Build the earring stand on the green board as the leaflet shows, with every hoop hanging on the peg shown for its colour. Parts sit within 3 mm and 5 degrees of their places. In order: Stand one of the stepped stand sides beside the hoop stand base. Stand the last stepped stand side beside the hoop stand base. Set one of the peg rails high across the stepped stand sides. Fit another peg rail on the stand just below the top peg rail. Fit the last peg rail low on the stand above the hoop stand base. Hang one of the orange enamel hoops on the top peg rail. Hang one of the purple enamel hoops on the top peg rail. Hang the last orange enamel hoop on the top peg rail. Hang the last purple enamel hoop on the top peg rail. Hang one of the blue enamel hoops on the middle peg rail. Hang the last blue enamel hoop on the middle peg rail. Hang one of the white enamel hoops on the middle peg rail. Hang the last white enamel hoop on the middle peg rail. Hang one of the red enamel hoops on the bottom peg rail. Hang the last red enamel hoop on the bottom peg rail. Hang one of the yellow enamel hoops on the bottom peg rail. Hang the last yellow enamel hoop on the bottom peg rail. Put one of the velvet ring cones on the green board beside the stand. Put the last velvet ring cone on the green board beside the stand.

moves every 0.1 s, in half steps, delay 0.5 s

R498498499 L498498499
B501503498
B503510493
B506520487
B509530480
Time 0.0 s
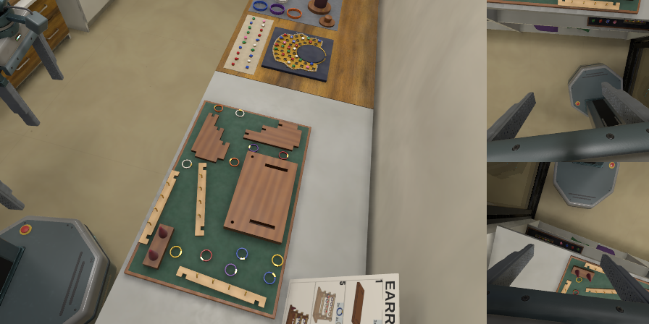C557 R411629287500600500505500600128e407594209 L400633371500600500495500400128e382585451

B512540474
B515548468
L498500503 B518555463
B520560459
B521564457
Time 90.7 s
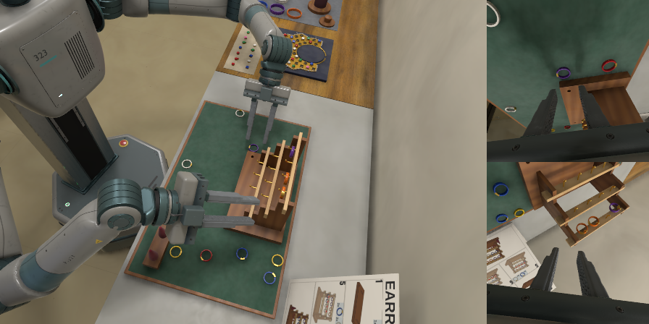C557 R517651315589542516519432571035e391670279 L524690390486582444597499474042e507650507

R501498503
hold
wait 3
L497508501
L497520501502500501500
L496534499
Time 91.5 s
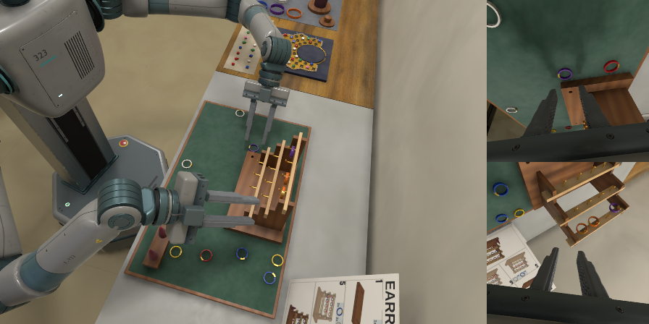C557 R518651315589542516519432571035e391670280 L523691390485582445596499474042e507651507

L496540499
L497540501
L497536501
L499524502
L497514501499500502500
hold
L497502501500500500460
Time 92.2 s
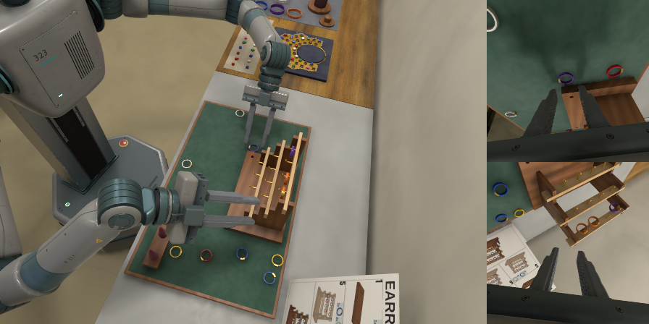C557 R518651315589542516519432571035e391670280 L523696390485582445596500474042e507654507

L499500502500500500460
L499498502500500500469
hold
L499496502
L497486501499500497500
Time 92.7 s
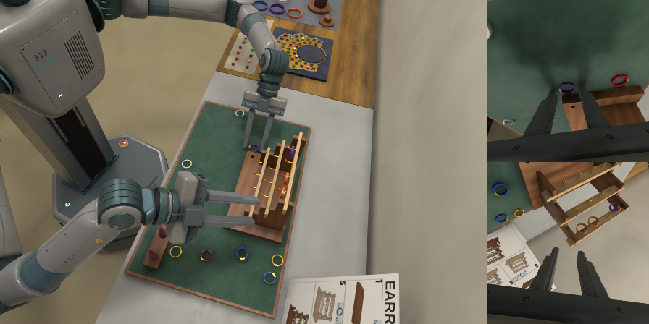C557 R518651315589542516519432571035e391670280 L523700390484582445596501474042e506656507

L496470499498502492500
L493450493494510477500
L488438485490520457500
L486428471486528438500
L484424460487532426500e507468493
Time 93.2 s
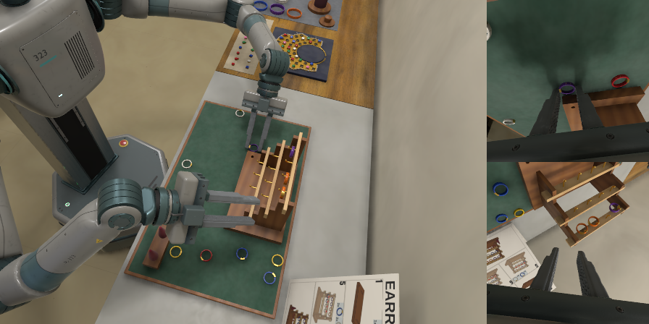C557 R518651315589542516519432571035e391670280 L523700390484582445596501474030e506656507

L483422450491534420500e512462475
L486422442495534417500e515462460
L489426437499532415500e517462446
L491426434505530414500
L497428433509528415500
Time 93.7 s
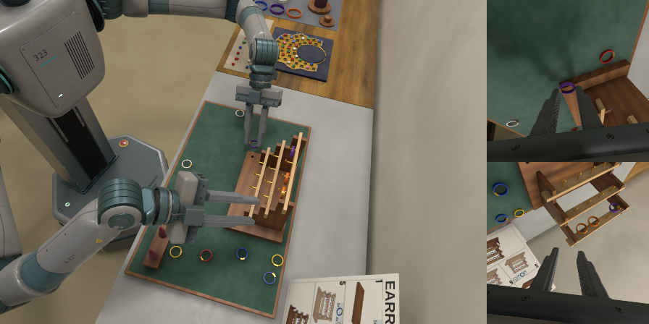C557 R518651315589542516519432571035e391670280 L522690387499581442590476464030e506652509

L501428431515526414500
L510432427519524414500
L519436426524520415500
L535444427526516419500e503446396
L547452430527514424500e499450408
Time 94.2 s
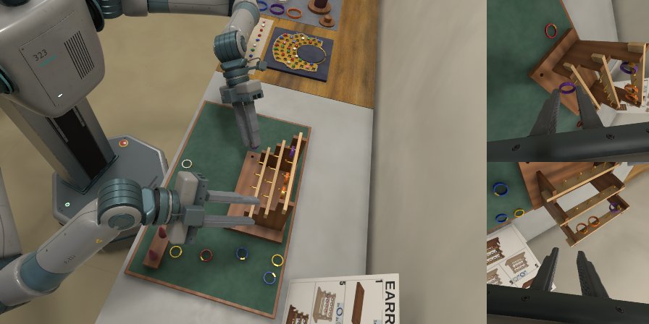C557 R518651315589542516519432571035e391670280 L520675375531572438551433447030e509644501

L554466442524510439500
L553480456519506457500
L543494476
L529500488
hold
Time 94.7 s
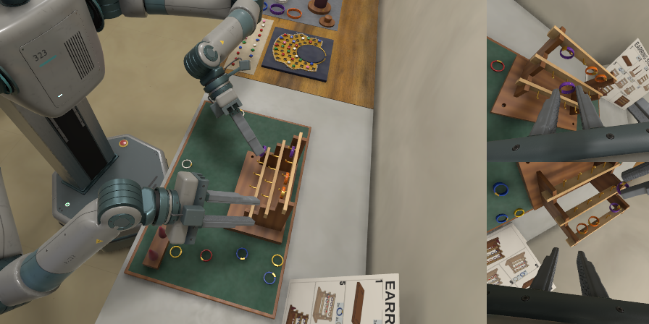C557 R518651315589542516519432571035e391670280 L524663360560555441499428431030e512635481

hold
hold
hold
hold
hold
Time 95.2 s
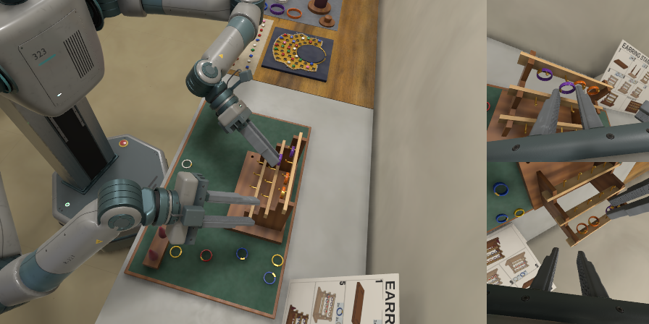C557 R518651315589542516519432571035e391669280 L533660352570546445480438424030e512630471

L498498503
L498498503499500497500
hold
hold
L499498502500500500500
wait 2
L507498500
L516500498
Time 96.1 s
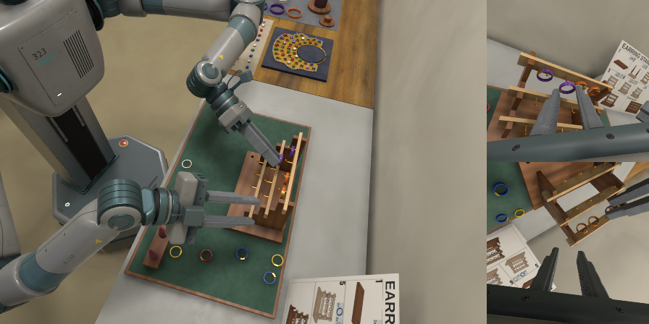C557 R518651315589542516519432571035e391669280 L533660352570545445479438424030e512631471

L524500497
L528502495
L525504495
L519508496
L510510499
L504510501
hold
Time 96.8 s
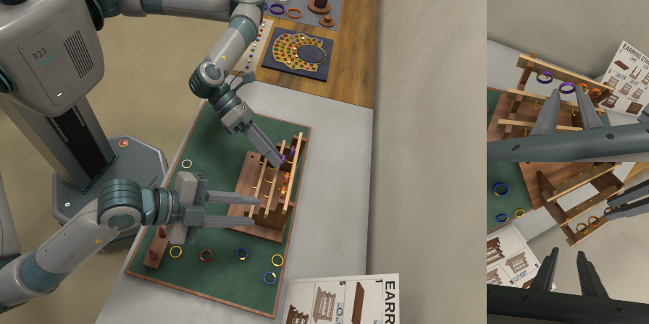C557 R518651315589542516519432571035e391669280 L535661352570545445479438424030e512631471

hold
hold
R498512499494498501507 L499498502500500500510
R498530496487496505500 L498498503500500500505
R497562491469492510500 L489492509
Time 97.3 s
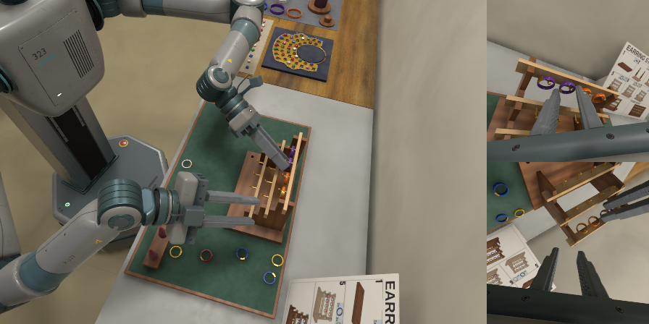C557 R518651315589542516519432571035e391669280 L539662351570545445480438424030e512633471

R496588488454486515500 L479484520e501488510
R494610484439478522500 L465466537e502476526
R493620481432474526500 L460450555e502466537
R493622478431470528500 L469444585e501464570
R491618477432468529500 L483446607e498468595
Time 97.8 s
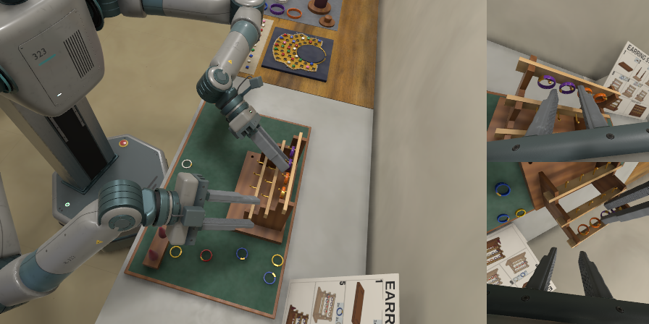C557 R518652314589543516519434572042e391669280 L539663351570545445480438424035e512633471

R492600476444472525500 L498458607e497480601
R494576477458478520500 L505470590e494486588
R497550483474486514500 L504484558
R498530489 L502490533
R499512494
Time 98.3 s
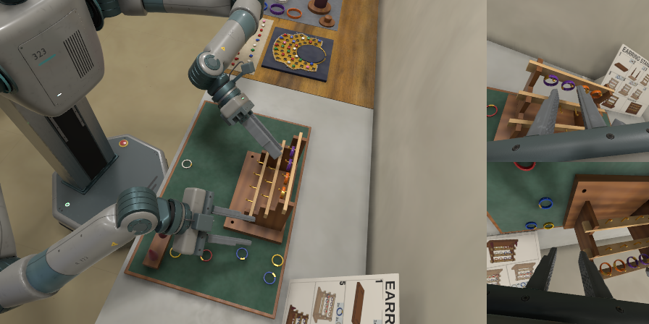C557 R517674311580559508513470594042e390668279 L533656358570545444479438424035e512628477

hold
hold
hold
R497508501
R496520502
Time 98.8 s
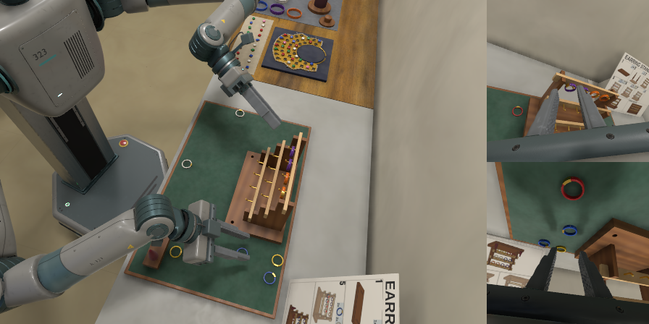C557 R516689307571570500501499600042e392666279 L534651375570545444479438424035e511625493

R496532502
R498540503
R499540502
R499536502
R499524502
R499514502
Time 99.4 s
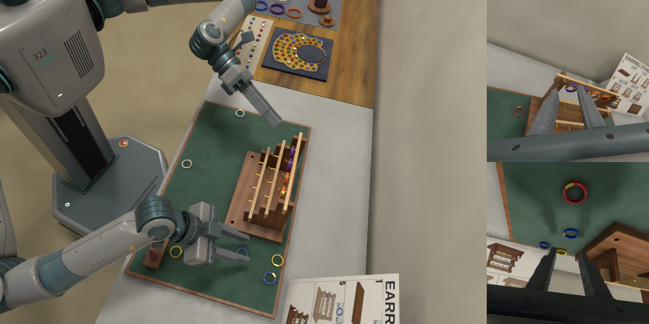C557 R516691306571571500500500600042e391667279 L534650375570545445480438424035e511625494

hold
R499502502499500502460
R499500502499500502460
R499498502500500500469
hold
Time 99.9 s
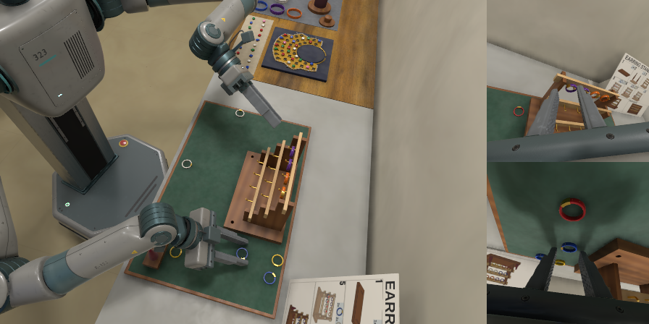C557 R516699306571571500500500600042e390671280 L534650375570545445480438424035e511625494

R497496501500498500500
R496486499497498501500
R492472502496494499500
R481460507484482499500
R471454514471466497500
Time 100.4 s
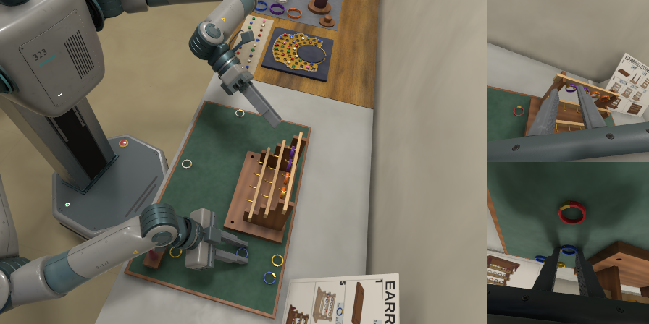C557 R516700306571571500500500600030e390671280 L534650375570545445480438424035e511625494

R465454530455450496500e478456478
R467454545446440495500
R473456559441434494500
R479460568440434496500
R484462574438434495500
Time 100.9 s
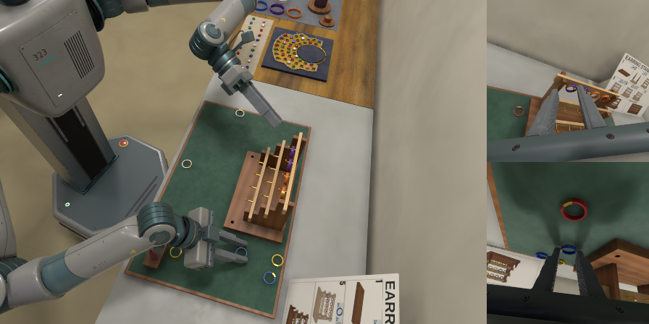C557 R515697306571571500497503600030e389670279 L534651375570545445480438424035e511625494

R489462577438434492500
R494464578438434492500
R495466579439434490500
R500466579437436489500
R501468580437436489500
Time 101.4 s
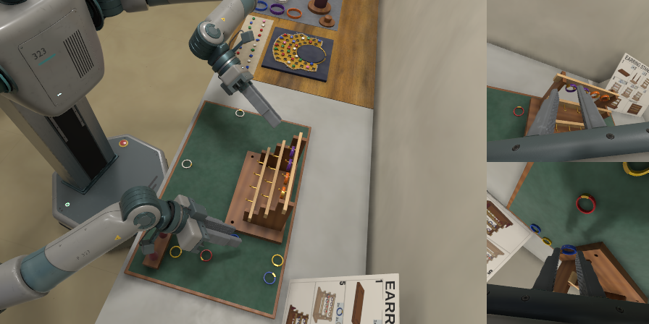C557 R509689315573568504460538584030e386661275 L534650375570545445480438424035e511624494

R507468579436436488500
R511470580436436488500
R517472579437438486500
R521472577437438486500
R527474571435438485500e555450522
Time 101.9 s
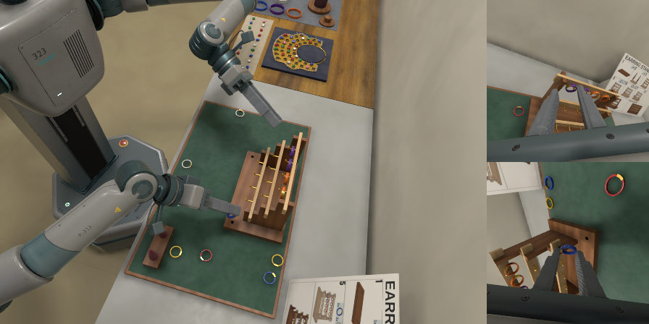C557 R508681332575566509435570529030e392652275 L534650375570545445480438424035e511624494

R535476567436440484500e555450525
R544480556436442484500e554452527
R552486547442446483500e550456526
R556492528451456486500e542464523
R553496511466470489500
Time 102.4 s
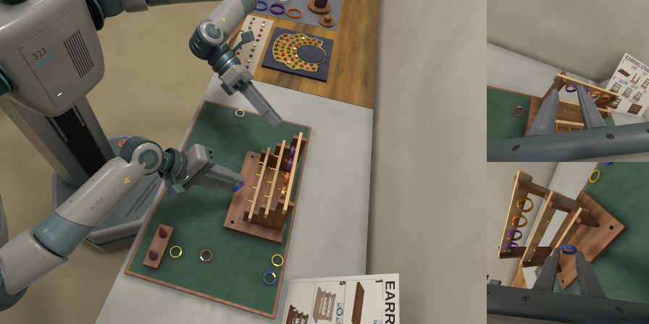C557 R510676346576563513441576473030e400646278 L534650375570545445480438424035e511624494

R539498502480484494500
R524500497
R511500498
hold
hold
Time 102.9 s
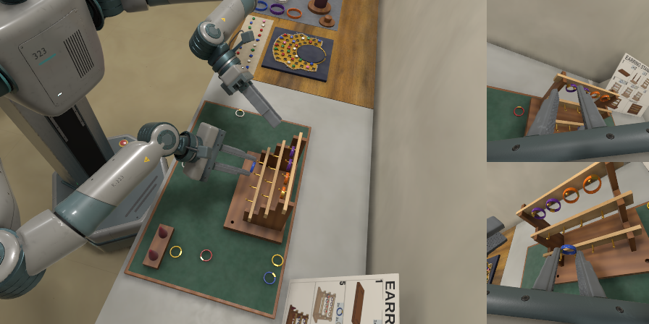C557 R519673357578561517470559425030e410636283 L534651375570545445480438424035e511624494

hold
R507498497500498500500
R515500496
R524500492
R527500492
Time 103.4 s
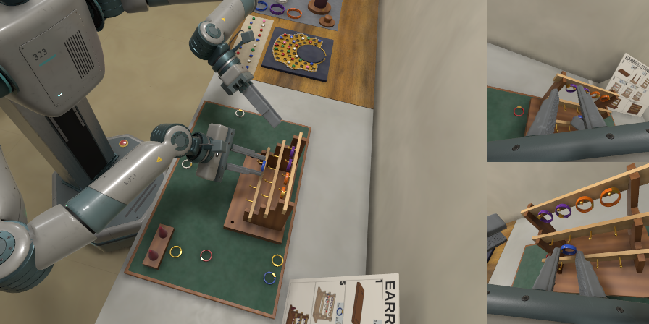C557 R525673357578560517478553418030e413634285 L534650375570545445480438424035e511624494

R524502492
R518506495
R511510498
R504510501501500498500
R500508500
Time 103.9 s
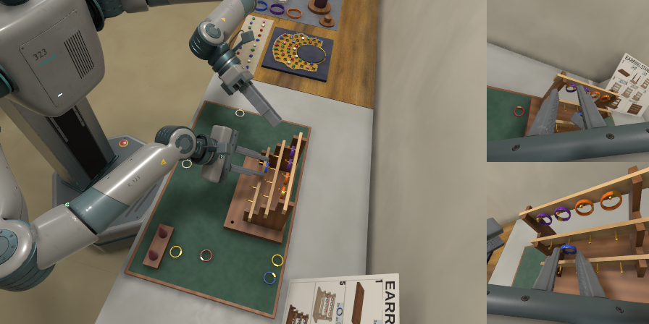C557 R528673357578560518478553418030e414634285 L534650375570545445480438424035e511624494

hold
hold
hold
R497498501500500500510 L496492517501502503500
R497496501500500500505 L495484535504502508500
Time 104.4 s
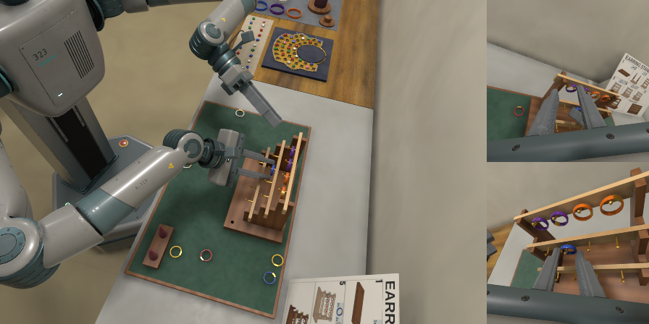C557 R531675356578560518478553418030e415635286 L534651375570545445480438424035e511624494

R487490498 L491472571512506518500
R475480498 L484462595518508527500
R457472493503504502500 L482458601519510529500e470444598
R440466489509508504507 L481462589515510527500
R426464474526520508500 L488474562511506519500
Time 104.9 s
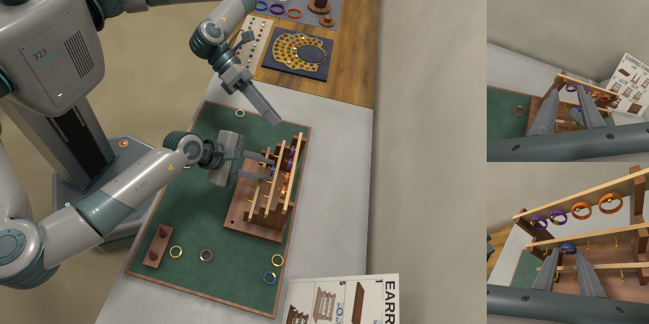C557 R531676355578560518479553418037e415636286 L534650376569546444480438424035e511624494

R418466457541532511500 L493484536507504512500
R428474439557542516500 L494492516
R447484425563550518500
R469494417568552521500
R489502413568554521500
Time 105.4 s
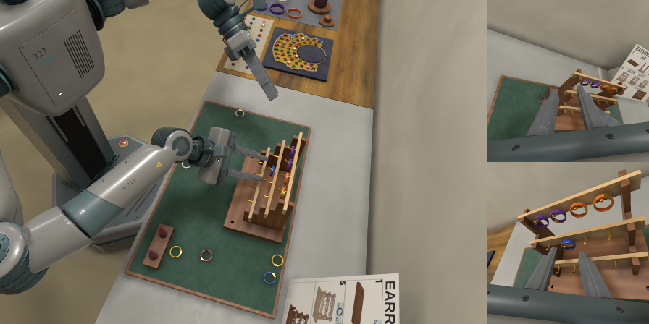C557 R524671354578560518476555420042e412634284 L531643394557562446485444419035e506616511

R503510410568556521500
R513514410566558520500
R521518408566558520500
R526520407564558519500
R531526407564558519500
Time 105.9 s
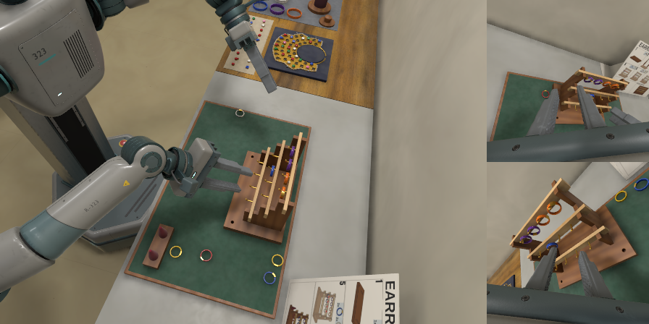C557 R513668341576563518448575459042e398636276 L530642397554565447486445418035e504614516

R534528410564558519500
R539532410564558519500e518520510
R540534411561558520500
R544538414561560520500
R543542418561560520500
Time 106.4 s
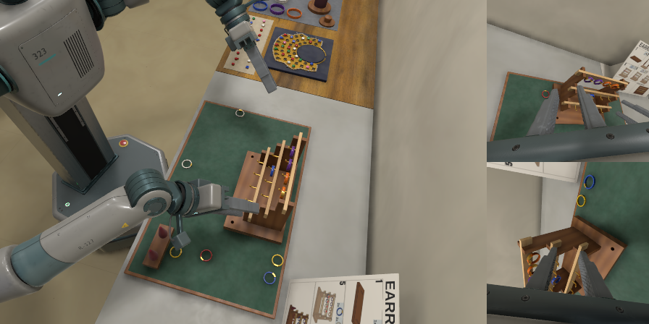C557 R517671322573566518432570519042e392642274 L530642397554565447486445418035e504614516

R542548423560560519500
R540550430555558518500
R530548448545550516500
R521542466535538512500
R511530481522524507500 L499498502
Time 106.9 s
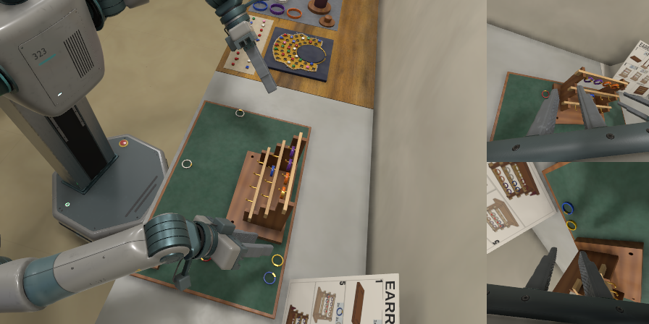C557 R526678304570569519442539572042e395646275 L530642397554565447486445418035e504614516

R506518492512514503500
hold
hold
hold
R496508502500500500500
